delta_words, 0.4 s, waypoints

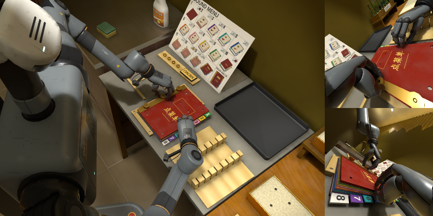R 73 1001 673, -1 77 64, -2 -64 77, 13, tips 16 32 124, 25 61 125, 6 61 124, -14 61 121. L -3 987 831, 4 100 -3, -100 4 5, 17, tips 16 -28 123, 25 -63 125, 6 -62 124, -14 -42 56. Base. Camera 1042, -1 79 61, 100 1 0

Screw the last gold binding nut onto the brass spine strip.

R right 0 tipaway 0 close 2t501503499i500501500m500499500r500499500 L right 1 up 1 cw 40 close 15t504481494i499511496m500509496r500499500 B500500500
